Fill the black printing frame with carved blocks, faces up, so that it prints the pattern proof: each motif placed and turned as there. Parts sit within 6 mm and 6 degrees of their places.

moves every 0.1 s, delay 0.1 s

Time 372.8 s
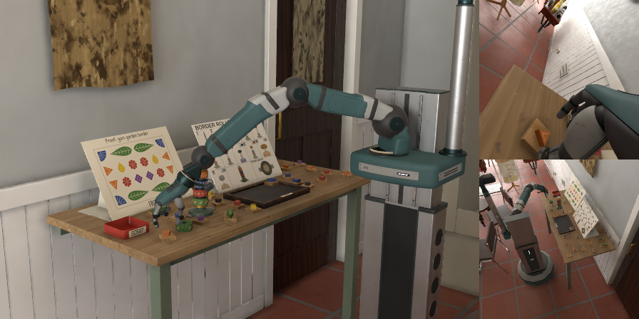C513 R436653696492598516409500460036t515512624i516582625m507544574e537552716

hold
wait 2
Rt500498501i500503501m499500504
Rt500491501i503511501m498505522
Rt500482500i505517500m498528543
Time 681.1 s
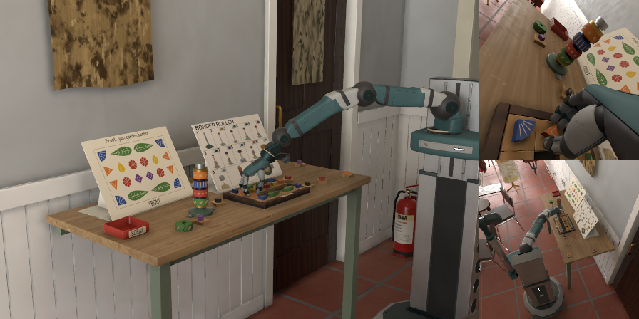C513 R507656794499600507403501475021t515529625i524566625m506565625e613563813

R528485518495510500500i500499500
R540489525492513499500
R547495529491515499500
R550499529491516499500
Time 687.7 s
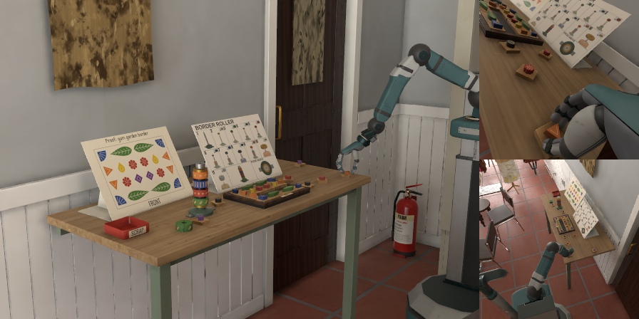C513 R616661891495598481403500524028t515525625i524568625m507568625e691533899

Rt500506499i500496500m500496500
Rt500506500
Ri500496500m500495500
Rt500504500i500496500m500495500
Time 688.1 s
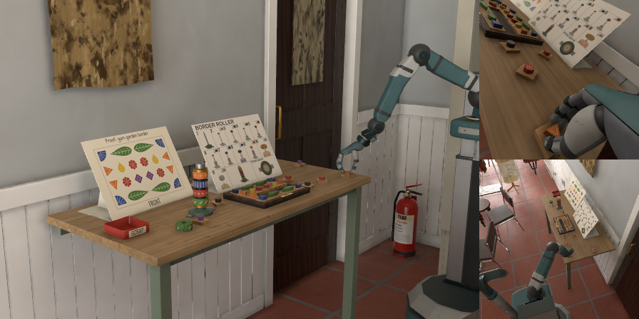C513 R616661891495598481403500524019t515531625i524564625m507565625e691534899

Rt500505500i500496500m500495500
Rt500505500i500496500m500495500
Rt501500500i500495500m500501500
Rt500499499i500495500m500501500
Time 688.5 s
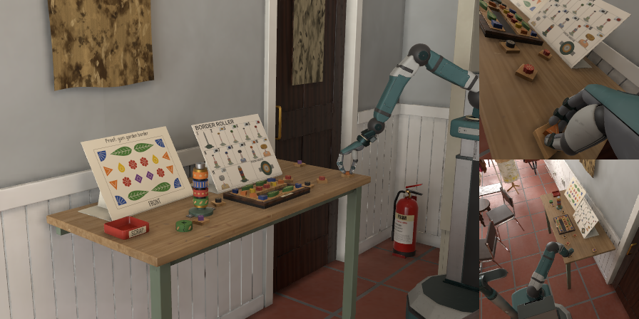C513 R616661891495598481403500524013t515533625i524560625m507561625e691533899

Ri500495500
Ri500494500
Ri500494499
Rt500501500i499497499
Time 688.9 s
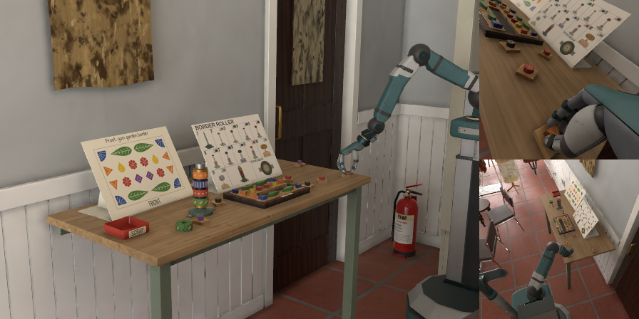C513 R616661891495598481403500524012t515532624i524556626m507561625e691534899

Rt501504500i499498499m500499500
Rt501504499
R500497500t501504499i499497499
R500492500t500504499m500498500
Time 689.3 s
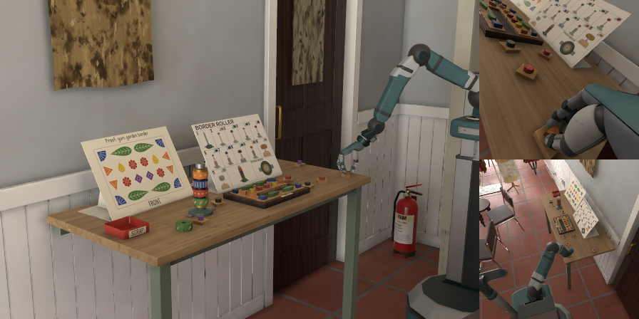C513 R616661891495598481403500524011t515532624i524555626m507561625e691534899

R500484500
R500477500
R500477500
R500482499
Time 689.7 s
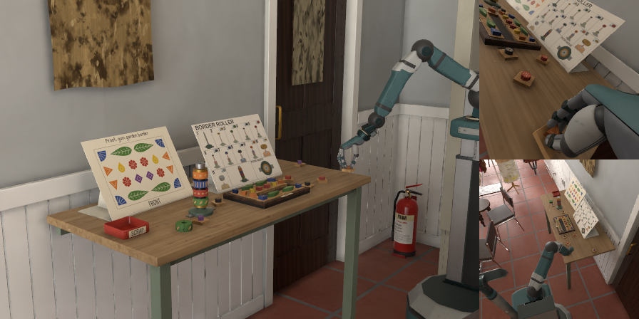C513 R616653891495598481403500524010t514532624i524555626m507561625e694529899

R500488499
hold
hold
hold
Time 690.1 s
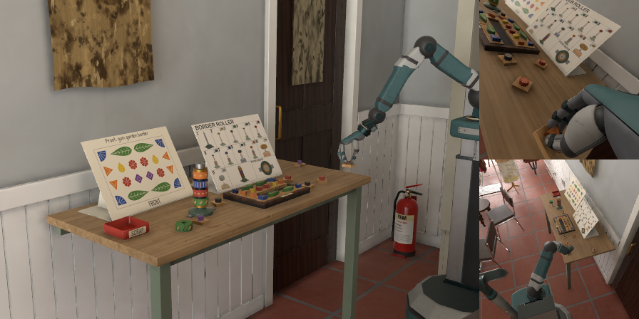C513 R616649891495598481403500524010t514532624i524555626m507561625e697525899

B501500500
B504500500
B507500500
R499500500 B512500500
B516500500
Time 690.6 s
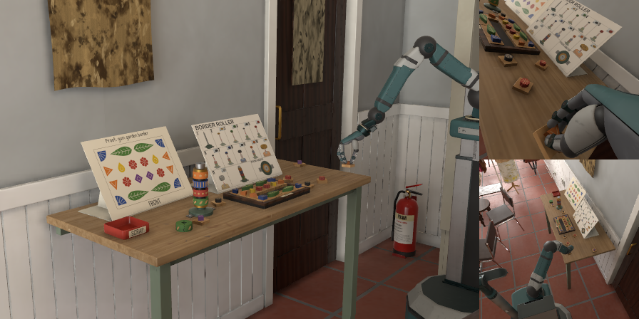C513 R615649890495598481403500524010t514532624i524555626m507561625e695525897

B520500500
B524500501
B528500501
B531500501
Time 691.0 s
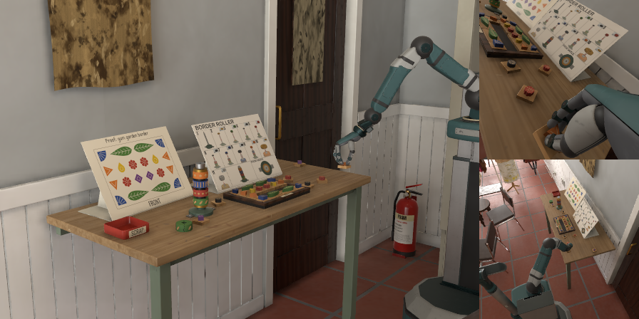C513 R608649883495598481403500524010t514532624i524555626m507561625e688525889

B535500501
B539500501
B542500501
B545500501
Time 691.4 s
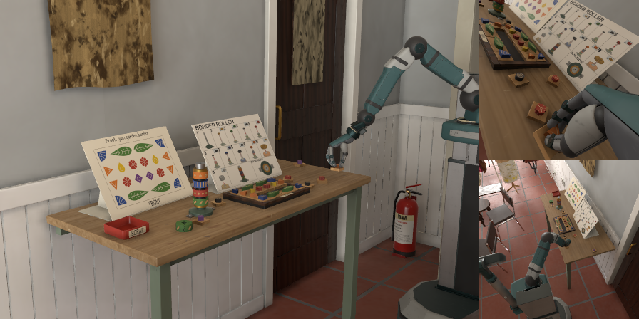C513 R598649870495598481403500523010t514532624i524555626m507561625e676525877

B549500501
B552500501
B555500501
B557500501
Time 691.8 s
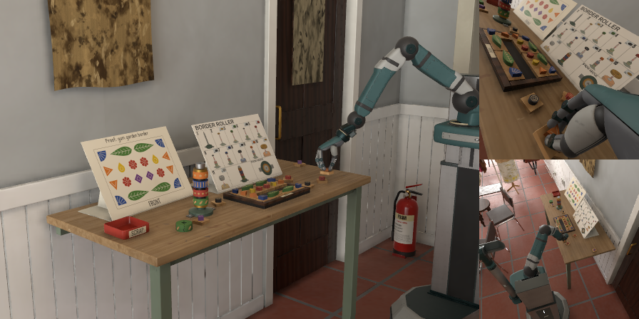C513 R585649856495598481403500523010t514532624i524555626m507561625e665525864

B560500501
Rt502504499m500498499 B563500501
B565500501
B566500501
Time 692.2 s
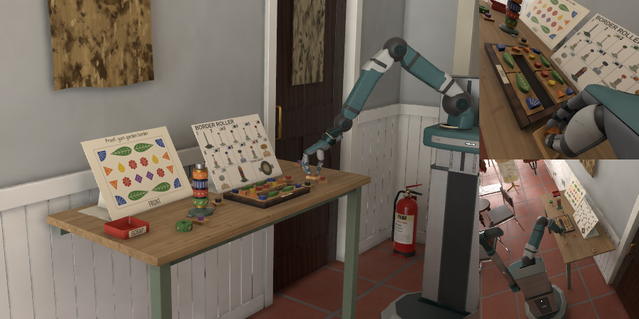C513 R565649834495598481403500523010t515532624i524555626m507561625e643525839

B568500501
B570500502
B572500502
B572500502
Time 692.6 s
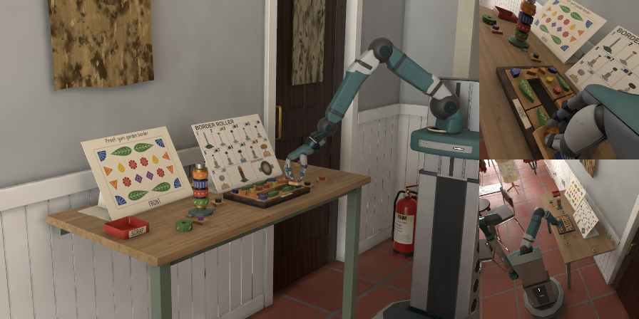C513 R547649814495598480403500523010t515532624i524555626m507560625e627525822

B573500501
B574500501
B575500501
B575500502
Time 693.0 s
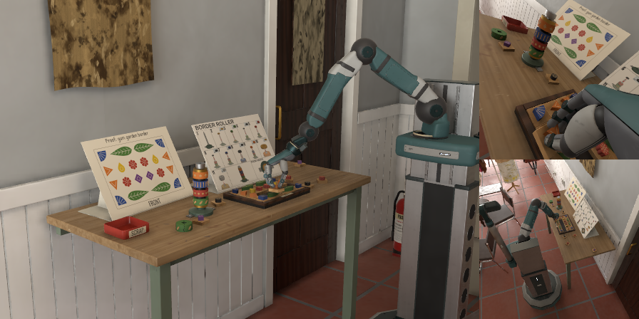C513 R526649789495598481403500522010t515532624i524555626m507560625e606525798

B575500502
B574500502
B574500501
B574500501
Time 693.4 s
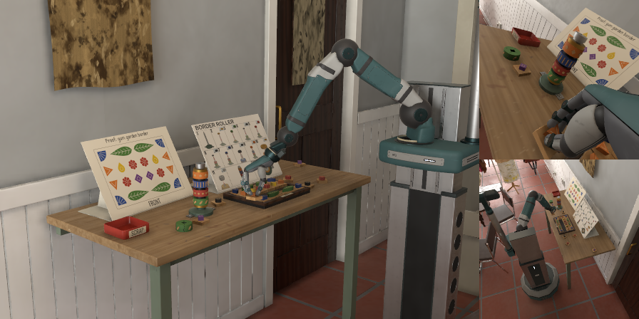C513 R501649760496598481402500522010t515532624i524555626m507560625e578525767

Rt500504499i500498499 B573500501
B572500502
B571500502
B569500501
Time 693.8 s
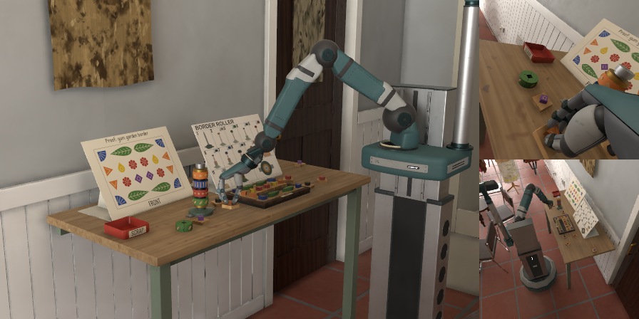C513 R482649739496598481402500521010t515532624i524555625m507560625e562525748

B567500501
B566500501
B564500501
B562500501
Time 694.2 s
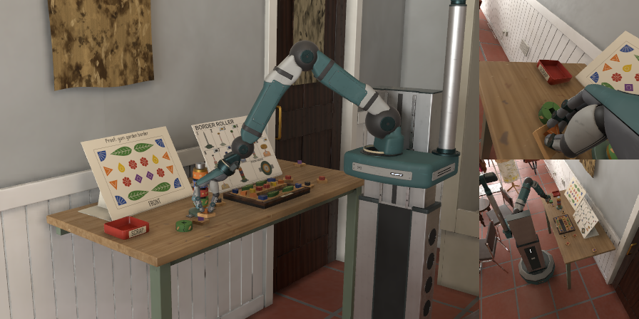C513 R463649716496598480402500521010t515532624i524555625m507560625e543525726

B559500501
B556500501
B553500501
B550500501
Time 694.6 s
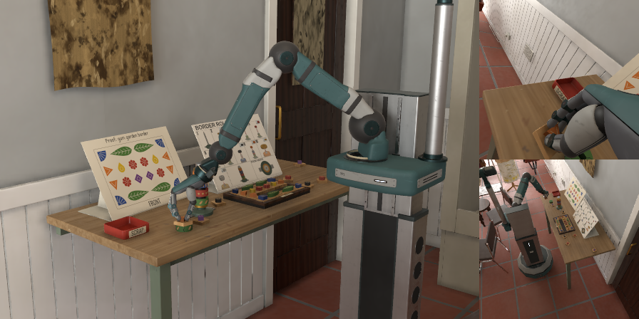C513 R445649695496598481402500521010t515532624i524555625m507560625e526525706

B547501501
B545501501
B541500499
B537500499
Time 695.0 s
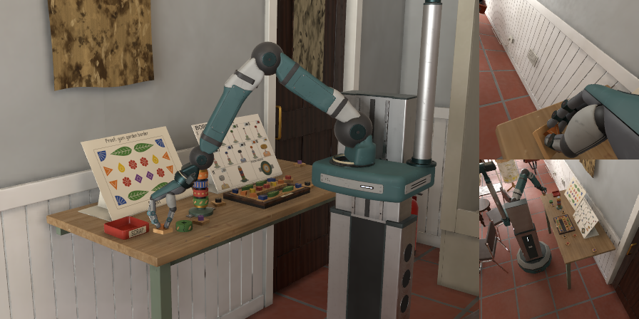C513 R430649677496598481402500520010t515532624i524555625m507560625e509525686

B534500501
B530500501
B526500500
B522500500
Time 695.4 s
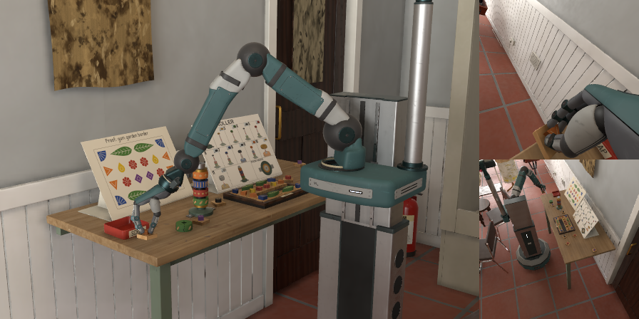C513 R422649667496598481402500520010t515532624i524555625m507560625e502525678

B518500500
B514500500
B510500500
B506500500
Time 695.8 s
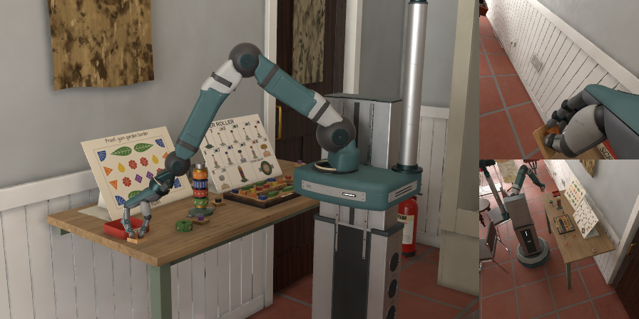C513 R416649660496598481402500520010t515532624i524555625m507560625e496525671

B502500499
B500500492
B500500479
B500500464
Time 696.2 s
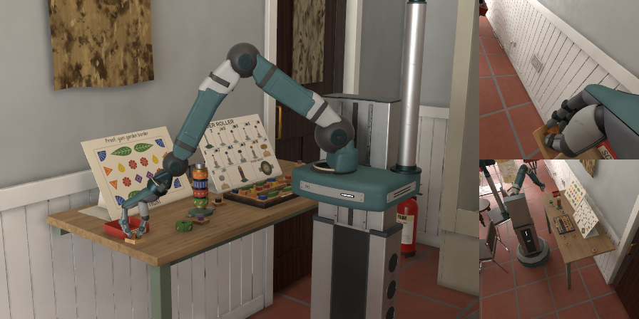C513 R415649661496598481402500521010t515532624i524555625m507560625e495525671

B500500451
R500500501 B500500441
B500500433
R500500501 B500500428
